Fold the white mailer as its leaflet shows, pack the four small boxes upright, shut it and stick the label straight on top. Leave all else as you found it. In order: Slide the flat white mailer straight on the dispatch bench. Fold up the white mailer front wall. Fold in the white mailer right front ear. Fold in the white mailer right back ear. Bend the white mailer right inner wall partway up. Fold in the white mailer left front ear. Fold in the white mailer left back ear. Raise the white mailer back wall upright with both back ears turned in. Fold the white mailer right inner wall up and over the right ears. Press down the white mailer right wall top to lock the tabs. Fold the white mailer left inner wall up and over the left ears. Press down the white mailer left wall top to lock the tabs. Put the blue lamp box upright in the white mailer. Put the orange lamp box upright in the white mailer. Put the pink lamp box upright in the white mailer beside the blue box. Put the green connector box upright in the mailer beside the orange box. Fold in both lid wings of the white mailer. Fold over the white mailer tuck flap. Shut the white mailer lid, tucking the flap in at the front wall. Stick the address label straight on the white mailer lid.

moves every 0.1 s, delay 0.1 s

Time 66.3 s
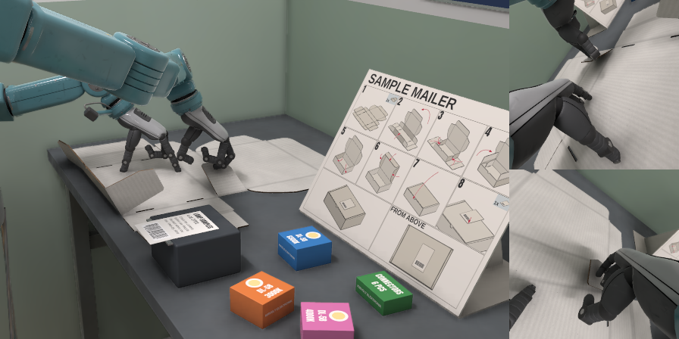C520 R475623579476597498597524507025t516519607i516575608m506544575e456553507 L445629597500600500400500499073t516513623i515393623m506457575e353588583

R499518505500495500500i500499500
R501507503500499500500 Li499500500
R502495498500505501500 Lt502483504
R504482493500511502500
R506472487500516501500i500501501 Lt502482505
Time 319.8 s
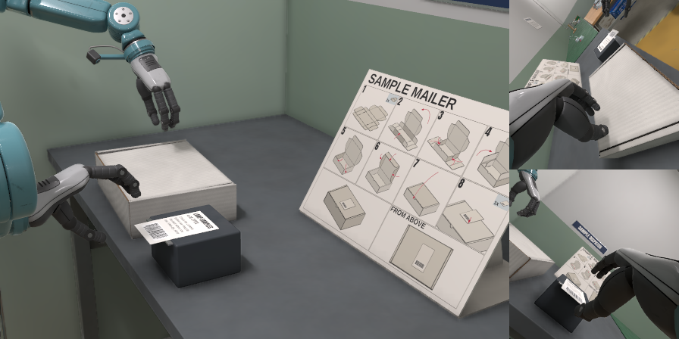C520 R452601477564565540554424536068t515505624i521588626m504589625e441554394 L454597584514599504437506578031t515476625i521430626m504430626e368530595

R504528503510505485500i500496500m500495500
R509524506509504486500t500504500i500496500m500495500
R514516508507502490500t500504500i500495500m500495500
R517508509504501493500t500504500i500495500m500495500
R517503509502501496500t500504500i500495500m500495500
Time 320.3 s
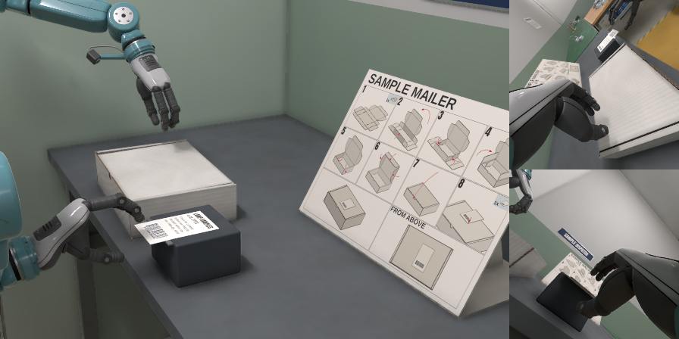C520 R456612480579542544537409520055t515512624i521582626m504581625e433566406 L454598584514599504437506578031t515476625i521430626m504430626e368530595

R514501508501501498500t500504500i500495500m500495500
R508500504500500499500t500504500i500495500m500495500
R503500501t500504500i500495500m500495500
Rt500504500i500494500m500495500
Rt500504500i500494500m500495500
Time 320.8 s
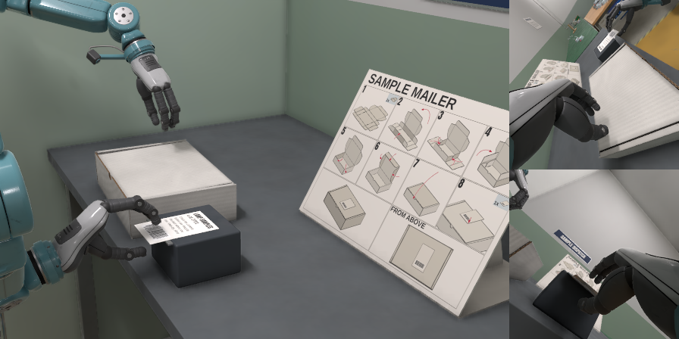C520 R462612483582538544533407518041t515517624i521574626m504573625e434567410 L454597584514599504437506578031t515476625i521430626m504430626e368530595

Rt500504500i500494500m500495500
Rt500505500i500494500m500495500
Rt500505500i500494500m500495500
Rt500505500i500494500m500495500
Rt500505500i500494500m500495500
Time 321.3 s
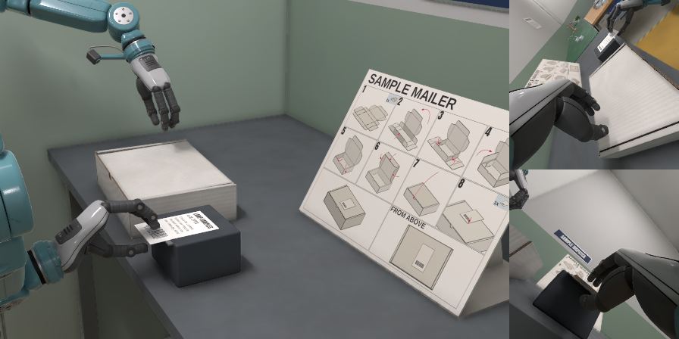C520 R462612483581538544533407518026t515524625i521565626m505565626e434567410 L454598584514599504437506578031t515476625i521430626m504430626e368530595

Rt500505500i500494500m500495500
Rt500505500i500494500m500494500
Rt500505500i500494500m500494500
Rt500505500i500493500m500494500
Rt500506500i500498500m500494500
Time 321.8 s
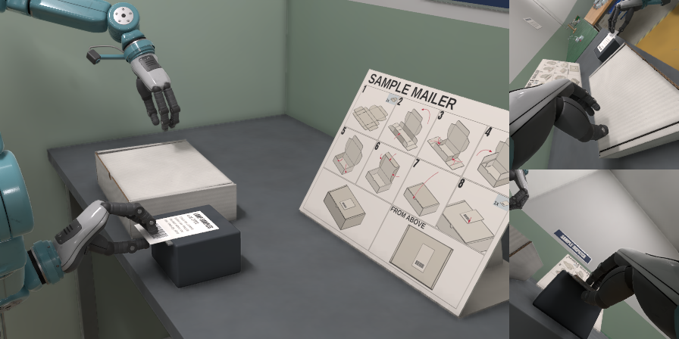C520 R462612483581538544533407518010t516531625i521556626m505557626e434567410 L454598584514599504437506578031t515476625i521430626m504430626e368530595

Rt499506500i500499499m500499499
Rt499506500i500500499
Rt500506500i500501499
Rt500502500i500497499m500499500
Rt501508497i499490497m500496499
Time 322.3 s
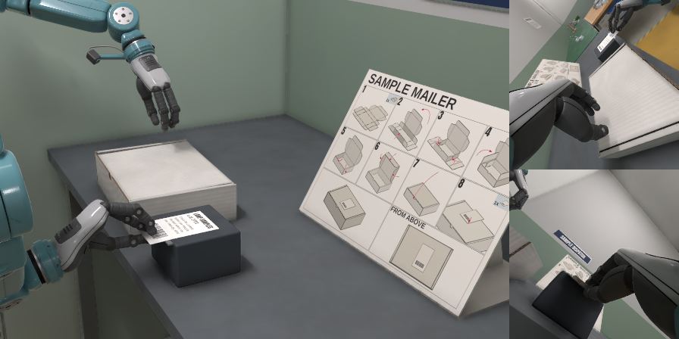C520 R461612483582537544533407518001t515538625i521553626m504555625e434567409 L454598584514599504437506578031t515476625i521430626m504430626e368530595

R500500501t502515493i499485494m500494497
R500494500t502520491i498482493m500493497
R500486500i498483493
R501476501499500501500m500496498
R502466503499500502500
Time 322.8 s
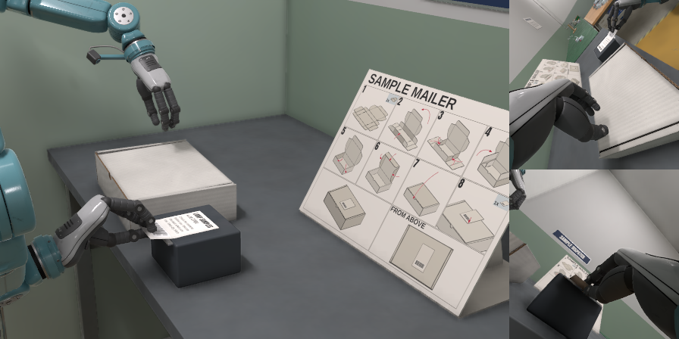C520 R462609483582537544533407518000t516540624i526549625m504551624e435566408 L454598584514599504437506578031t515476625i521430626m504430626e368530595

R507457508498500503500i493489495m500494497e520483485
R510454515498500504500
R509462530498500504500t503518493m501493496
R506474543498501504500
R502486551498502504500t507518493
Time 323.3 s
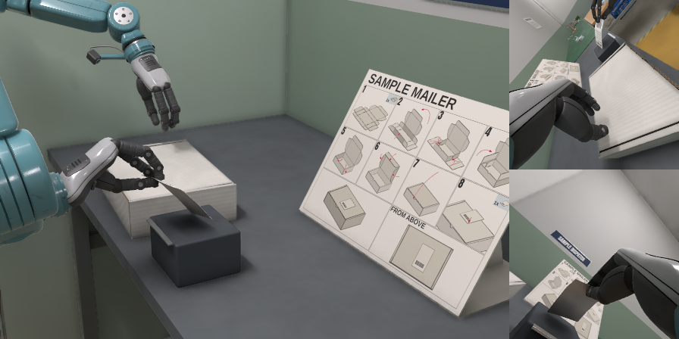C520 R465589490579544542539410521000t512540623i517549625m504553625e443560403 L454598584514599504437505578031t515476625i521430626m504430626e368531595

R500494554498502504500
R499498555499501504500e495518547
R499498555499501503500e495515549
R499498554498501503500e493512550
R498499554498501504500e490509551
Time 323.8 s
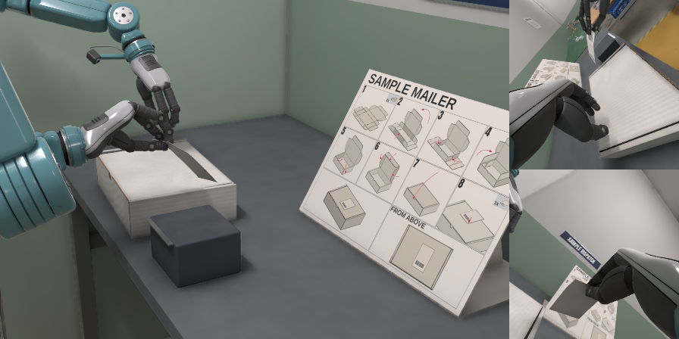C520 R465585518577551538546414522000t512540624i517549625m505553625e440570426 L454597584514599504437505578031t515476625i521430626m504430626e368530595

R495500554499501504500e488505552
R491502552499501503500e485502552
R486505547e482499548
R482507542e481497542
R481506533e483496535
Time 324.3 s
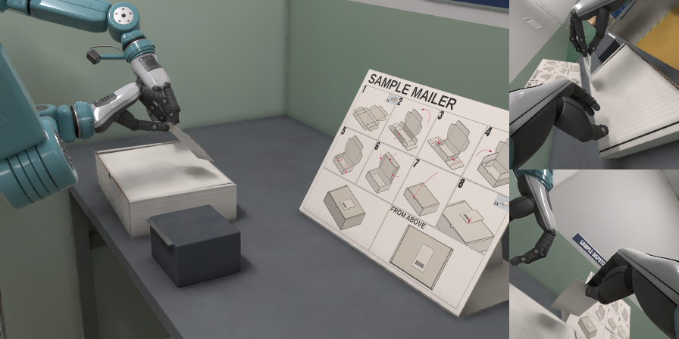C520 R461586546576555534550417523000t512540624i517549625m505553625e432572453 L454598584514599504437505578031t515476625i521430626m504430626e368530595

R484505525500500501500e489495527
R491503513e496496516
hold
R500500500t508518493
hold
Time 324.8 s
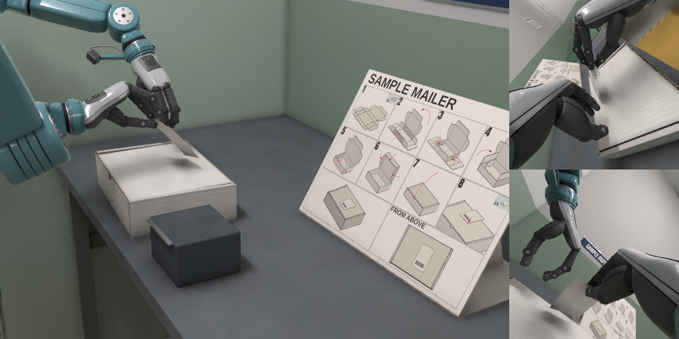C520 R455589557575556534551417523000t512540624i517549625m505553625e427570465 L454598584514599504437506578031t515476625i521430626m504430626e368531595

hold
R501501500504501502500e502498503
R501503500508503504500e503496507
R500503500510505504500e502495510
R499503500510505504500e501495510
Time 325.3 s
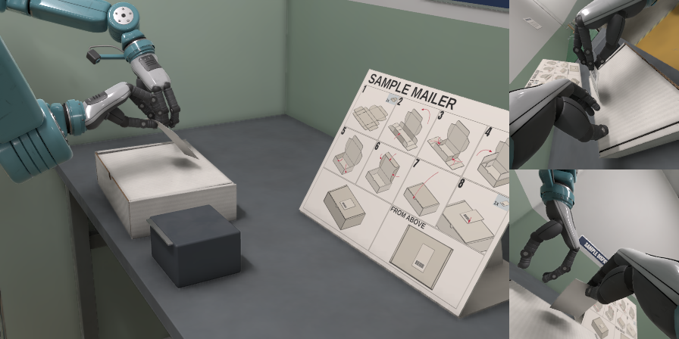C520 R455589557574556536554417517000t513540624i517549625m505553625e428569466 L454597584514599504437506578031t515476625i521430626m504430626e368530595

R500502500508504504500
R500502499506503503500e500497506
R500501499504502502500
hold
hold
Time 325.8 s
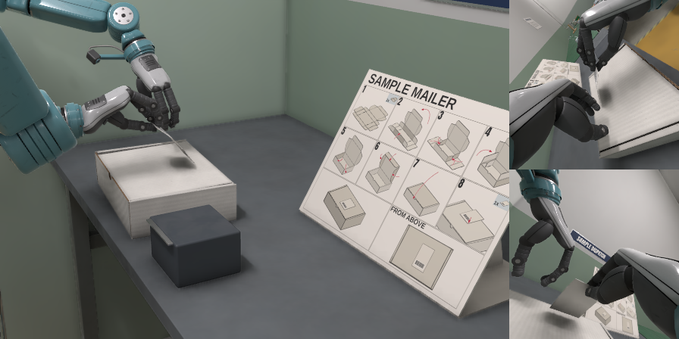C520 R455590557574555539559419503000t513540624i517549625m505553625e428567470 L454597584514599504437506578031t515476625i521430626m504430626e368530595

hold
Re505498503
Re513493507
Re517489511
Re517487512
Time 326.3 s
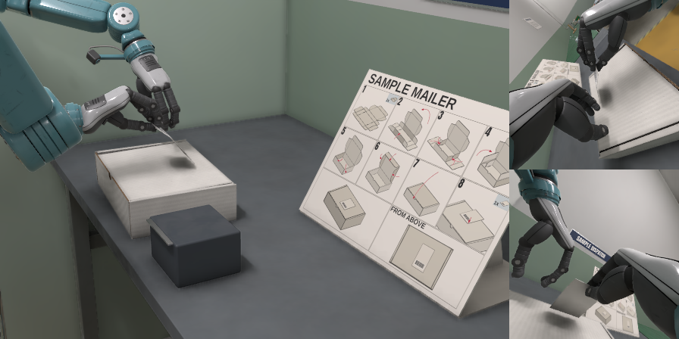C520 R455590557574555539559419502000t513540624i517549625m505553625e430566472 L454598584514599504437506578031t515476625i521430626m504430626e368531595

Re516486513
R501502500e512488511 L501500497501500500500
R502505501e504494507 L504501491
R499508500 L506501485502500499500
R494509498 L508501481502500499500
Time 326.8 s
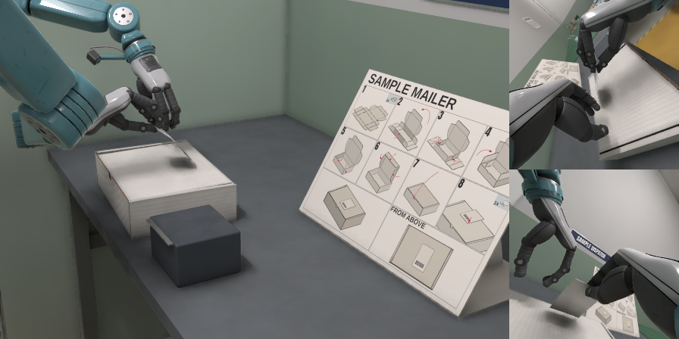C520 R455591557574555539559419502000t513540624i517549625m505553625e437560477 L455598582514599505437505578031t515476625i521430626m504430626e368530595

R489511496t509519493i502486494 L509500479502501499500
R488513494 L510501478502501499500e511496496
R489515494i501488495 L510501477502500499500
R490515495i499490496 L510501476503500500500
R491515497 L510503477503501499500
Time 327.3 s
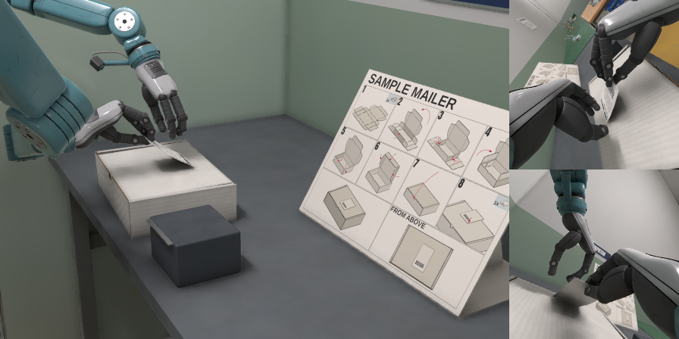C520 R451597555574555539559419502000t515540624i522549625m505553625e432563477 L460598571516598509438503578031t515476625i521430626m504430626e373529593

R492515497 L510507478502502499500
R494514497 L507513483501502500500
R496511498i497491496 L505519490501503500500
R497508499 L502521496501503499500
L500519498500503499500
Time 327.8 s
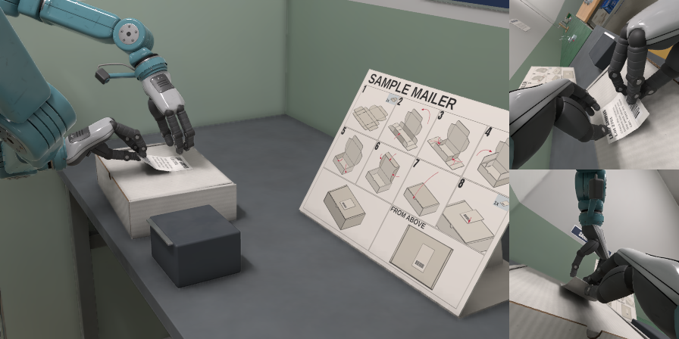C520 R447605553574555539559419502000t515541624i523549625m505553625e425565477 L464603562516598512441500581031t515476625i521430626m504430626e379532587

R499501500 L500513500
L500508500
L500506500
L500506500
L499507501i500499500
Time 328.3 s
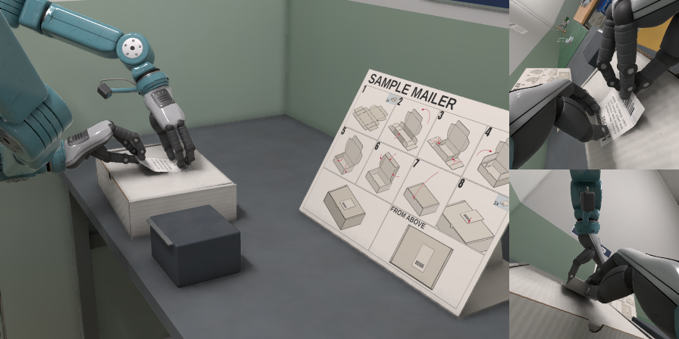C520 R446606553574555539559419502000t515540624i522549625m505553625e424565477 L465609561518598511443501582031t515476625i521431626m504430626e379536584

L499508501501500501500
L499509501
Li500498500
L499509502
hold
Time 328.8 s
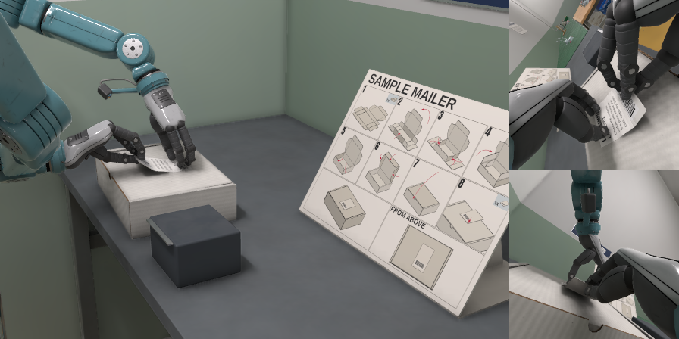C520 R446606553574555539559419502000t515540624i522549625m505553625e424565477 L465609561517598512443500582031t515477625i521431625m504430626e380536584

Li500497501
Rt504510496i498495498m500496498 Lt500499499
Rt500501500i500499500m500499500
Rt500499500i500501500m500501500 Lt500498499
Rt500499500i501502501m500502500
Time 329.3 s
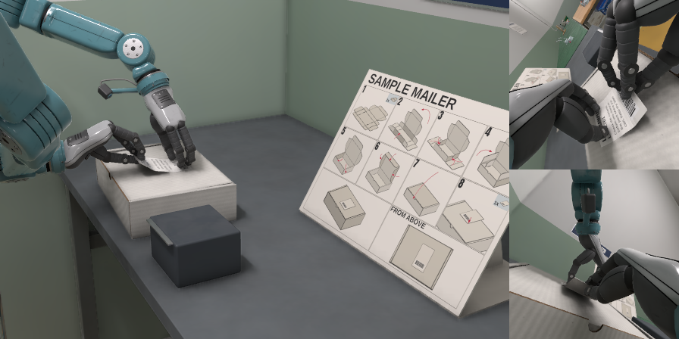C520 R446606553574555539559419502000t515539624i522549625m505553625e424565477 L465610561517598512443501582032t515477624i521432625m504430626e380536584

Rt501498500i500503501m500503500 Lt501499500
Rt501498500i500504501m500503500 Lt501496500i500501500m500501499
Rt501492500i500512501m500508500 Lt501493499i500503500m500503499
Rt500484499i499512499m500513500 Lt501491499i500504500
Rt501481499i499517499m500513500
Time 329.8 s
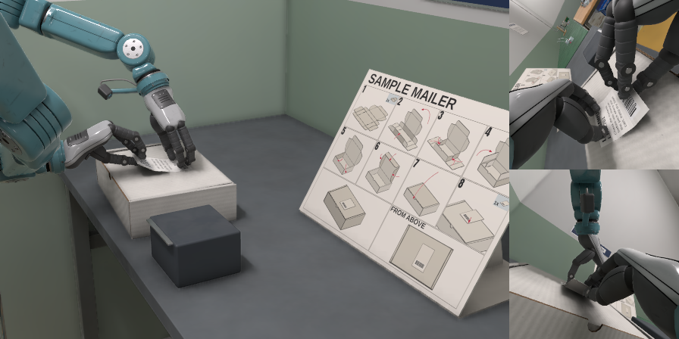C520 R446606553574555539559419502005t515535624i522554627m505558625e424565477 L465610561518598511443501582030t515476624i521432625m504431625e380536584

Rt501483499m499508501 Lt501496500i500502500
Rt501488499i500507500 Lt501499500i500501500m500499500
Lt500505501i500496501m500497501
R496500500498498501500t501494500 Lt500506501i500495501
R494500497493494502500t501495501 Li500494502
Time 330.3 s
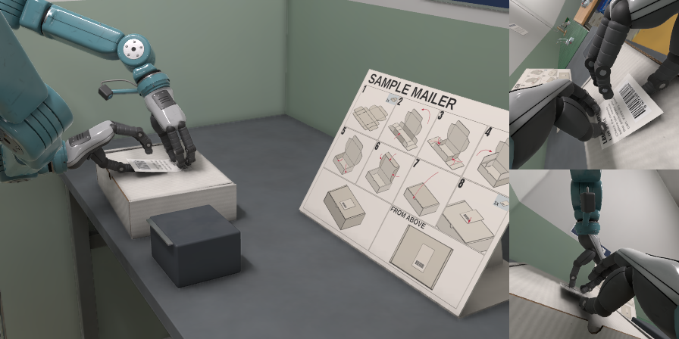C520 R447606553574555539559419502037t515519623i521570625m504570626e425565477 L465610560518598511443501582023t515471624i521435624m504432625e380537584

R493500493489491502500t501496501e518507478 Lt500505501i500493502
R496499490487489502500t500498501e519508472
R498498488487488502500t499499501e523506470 Lt501504501i501493502
R503496485488487503500t499500501
R511493481489487505500t499505501 Lt501503500i501492502
